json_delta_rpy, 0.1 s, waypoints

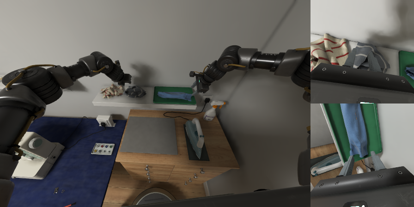R 659 -310 1216, 43 15 -89, 90 -13 41, 50. L 784 142 1225, 66 -11 -74, -17 -99 0, 35. Base. Head -5 45. Camera 132 -7 1645, 70 -6 -71, -9 -100 0

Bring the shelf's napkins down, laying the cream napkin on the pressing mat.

{"right": {"position": {"x": -0.2, "y": 0.4, "z": 0.1}, "rotation": {"roll": 0.0, "pitch": 0.6, "yaw": 0.1}}, "left": {"position": {"x": 33.3, "y": 3.5, "z": -32.5}, "rotation": {"roll": -0.1, "pitch": -0.7, "yaw": 0.8}}, "head": {"pan": 0.5, "tilt": 0.0}}
